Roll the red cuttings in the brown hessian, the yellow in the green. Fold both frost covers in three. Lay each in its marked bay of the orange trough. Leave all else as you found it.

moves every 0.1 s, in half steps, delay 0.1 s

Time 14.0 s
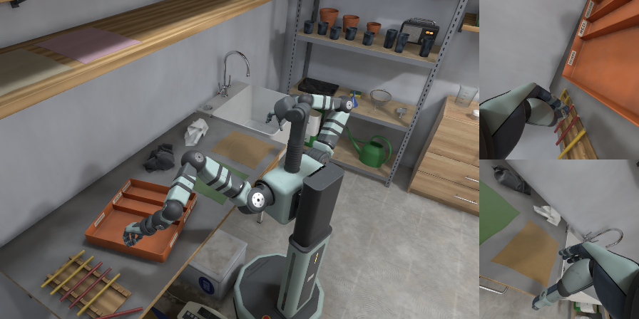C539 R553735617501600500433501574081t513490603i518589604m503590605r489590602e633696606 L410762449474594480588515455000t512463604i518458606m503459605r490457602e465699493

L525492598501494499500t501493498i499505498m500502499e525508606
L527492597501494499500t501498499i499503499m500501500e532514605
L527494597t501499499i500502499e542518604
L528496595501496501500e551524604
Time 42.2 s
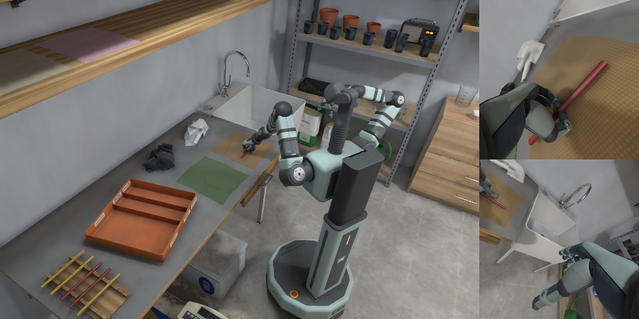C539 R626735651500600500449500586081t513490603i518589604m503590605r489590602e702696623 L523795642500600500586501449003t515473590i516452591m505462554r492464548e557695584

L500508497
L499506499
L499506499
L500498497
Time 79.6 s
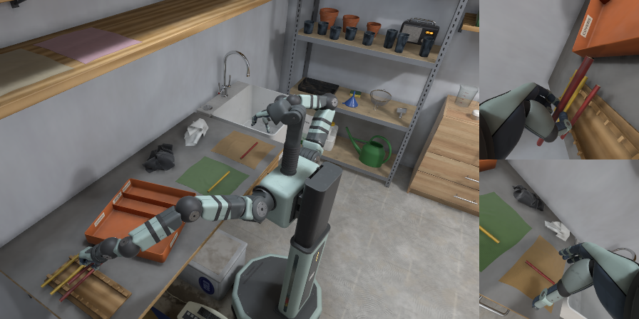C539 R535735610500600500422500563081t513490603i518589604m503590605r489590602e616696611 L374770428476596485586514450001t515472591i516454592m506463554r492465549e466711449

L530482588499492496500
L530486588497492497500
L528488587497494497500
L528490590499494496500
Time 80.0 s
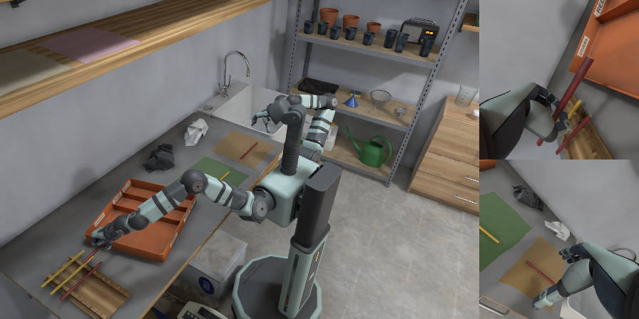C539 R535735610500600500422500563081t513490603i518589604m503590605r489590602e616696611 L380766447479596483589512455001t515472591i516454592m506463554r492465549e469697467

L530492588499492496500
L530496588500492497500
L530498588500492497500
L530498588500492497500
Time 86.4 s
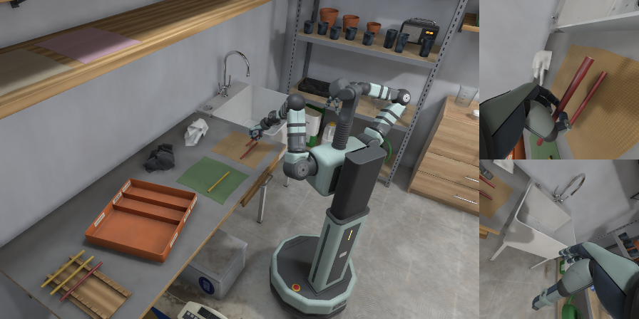C539 R637735660500600500453500588081t513490603i518589604m503590605r489590602e711696629 L530774641487597479585500448001t515472591i516454592m506463554r492465549e570685585

L500518497
L499530496
L496538496500498500500
L496544496
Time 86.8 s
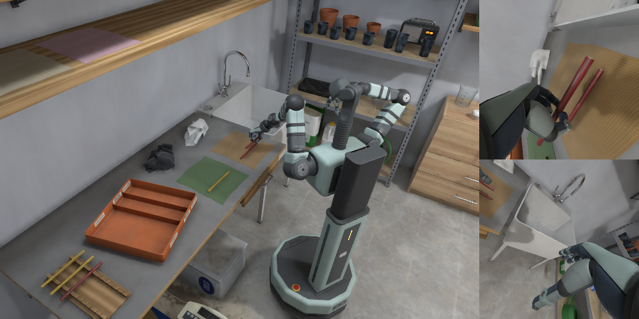C539 R637735660500600500453500588081t513490603i518589604m503590605r489590602e711696629 L530780641487597478586500448001t515472591i516454592m506463554r492465549e569687588

L496542496
L497542494500498500500
L497540494
L497532494
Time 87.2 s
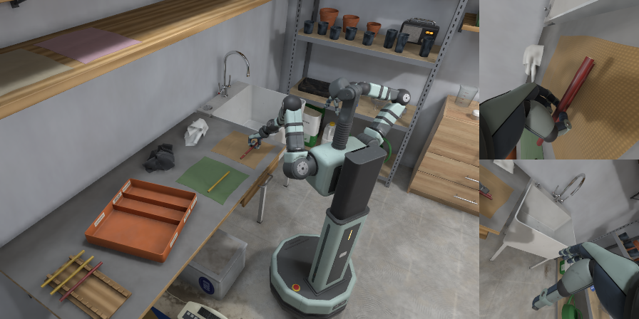C539 R637735660500600500453500588081t513490603i518589604m503590605r489590602e711696629 L529789640488597478586499449001t515472591i516454592m506463554r492465549e568690592

L499524496
L499512496
hold
hold
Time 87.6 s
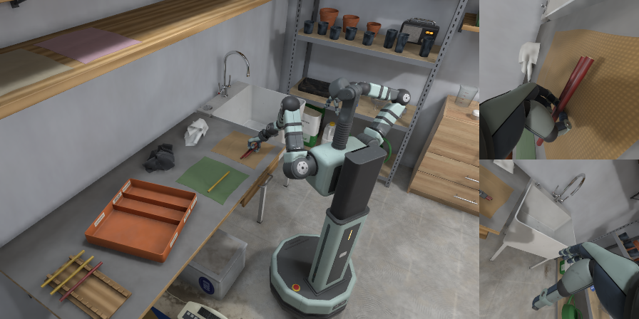C539 R637735660500600500453500588081t513490603i518589604m503590605r489590602e711696629 L529793640487597478586500450001t515472591i516454592m506463554r492465549e567693595

L499498499499500501500
hold
L500500497500500500500
L500500497
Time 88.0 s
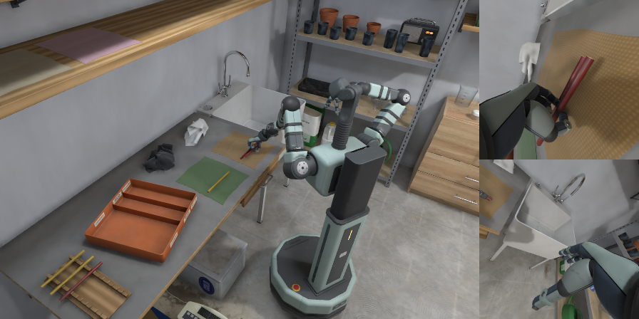C539 R637735660500600500453500588081t513490603i518589604m503590605r489590602e711696629 L528793640487596477586500450001t515472591i516454592m506463554r492465549e567694596

L500502497
L500504497
L500506497
L501508499
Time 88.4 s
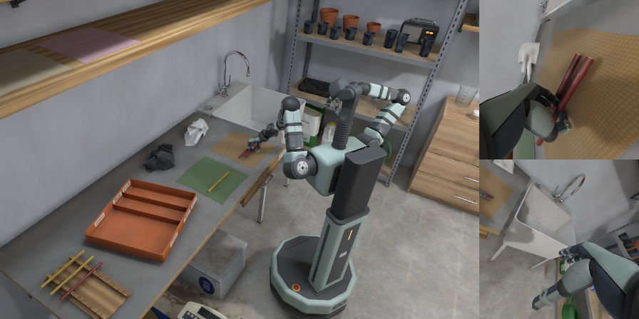C539 R637735660500600500453500588081t513490603i518589604m503590605r489590602e711696629 L529794640487596477586500450001t515472591i516454592m506463554r492465549e567694596

L500508500
L499506499
L499506496
L500508497
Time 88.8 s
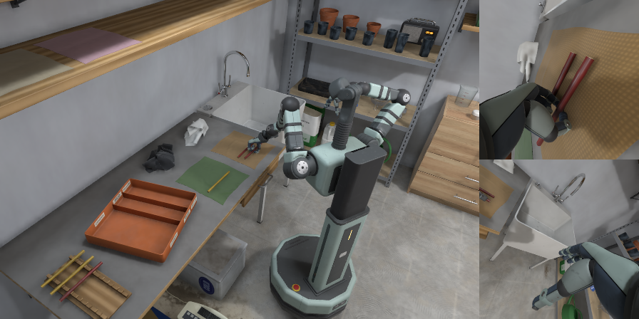C539 R637735660500600500453500588081t513490603i518589604m503590605r489590602e711696629 L529796640487596477586500450001t515472591i516454592m506463554r492465549e567695597

L500498497
hold
hold
Lt500497499i500503499r500499499
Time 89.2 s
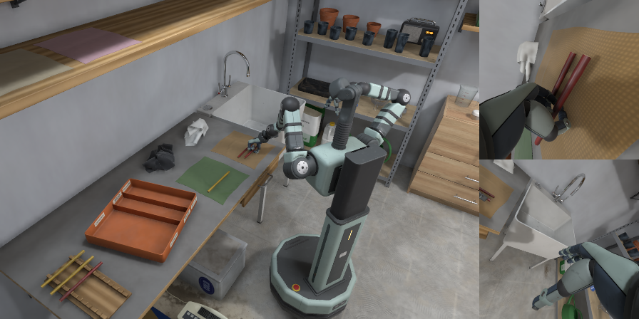C539 R637735660500600500453500588081t513490603i518589604m503590605r489590602e711696629 L529796640487596477586500450000t515469590i516457590m506463554r492465549e567695597

Lt500497499i500503499
hold
Lt500497499
L501500496t500499500i500500499m500500501r500500501
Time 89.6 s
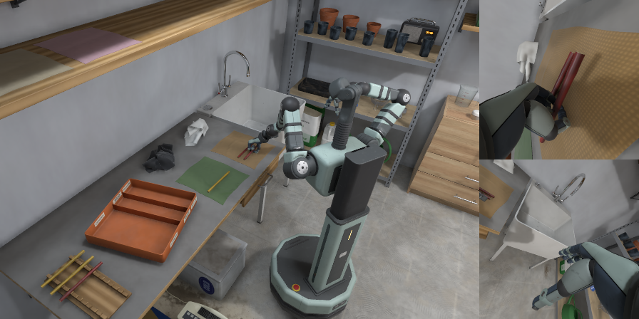C539 R637735660500600500453500588081t513490603i518589604m503590605r489590602e711696629 L529796640487596477586500450000t515468590i516459590m506463554r492464548e567695597

L501498496t499504501i499494501m500501503r500501504
L501498496t499508501i498487501m500501507
Lt499509501i498487501m500500504r500501505
L500498497i499489500m499500504r500501504
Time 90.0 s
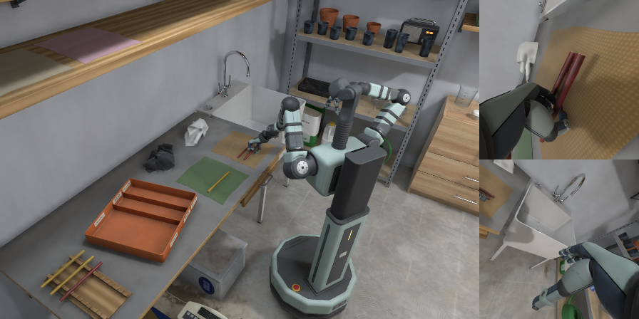C539 R637735660500600500453500588081t513490603i518589604m503590605r489590602e711696629 L529796640487596477586500450003t514473590i515450591m506464558r492465551e567695597

Lt500503500i499495500m499499504r500501504
Lm500500503
Li500501500r500500501
Li500501500
L499490499
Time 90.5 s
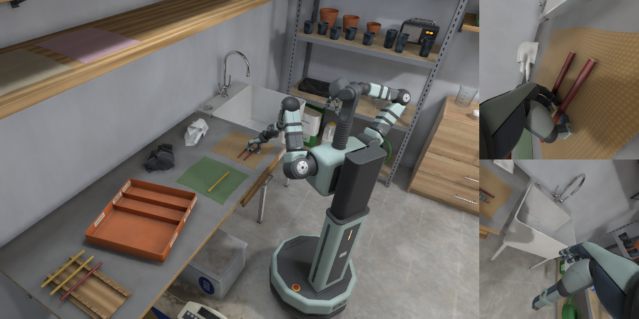C539 R637735660500600500453500588081t513490603i518589604m503590605r489590602e711696629 L529795640487596477586500450011t514477591i514443591m505463562r492466556e567695597

L499476499t500501500
L497456500i500499500
L493438498
L485430496
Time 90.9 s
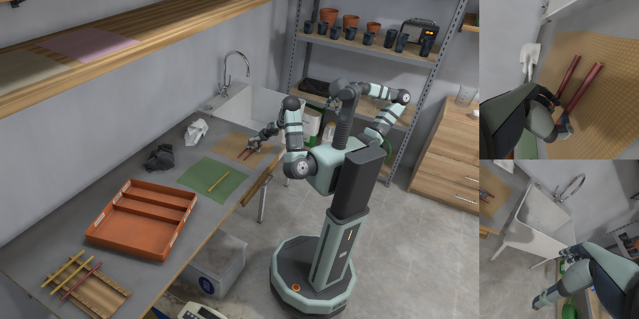C539 R637735660500600500453500588081t513490603i518589604m503590605r489590602e711696629 L529789640487597477586500449012t514478591i514443591m506463562r492466556e568690592

L475432491
L463438488t500501500
L456442487500498500500
L456452487
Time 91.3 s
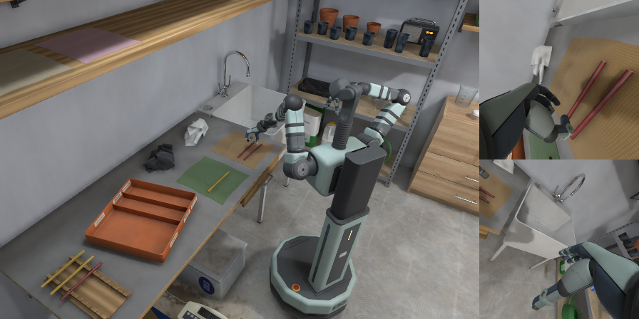C539 R637735660500600500453500588081t513490603i518589604m503590605r489590602e711696629 L524776639487597477586500449013t514478591i514443591m506463562r492466556e567685585

L466466488
L479482490
L492492494
hold
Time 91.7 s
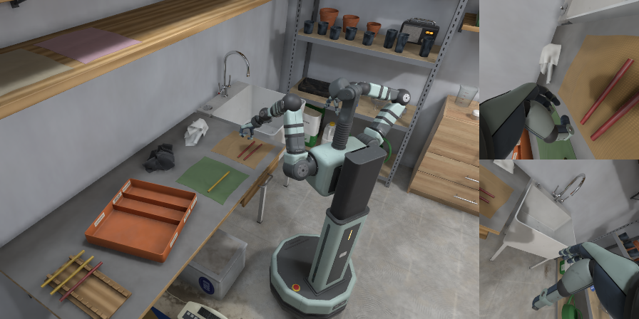C539 R637735660500600500453500588081t513490603i518589604m503590605r489590602e711696629 L517768636487597477587500450013t514479591i514443591m506463562r492466556e565683581

hold
hold
hold
B500501501
B500507506
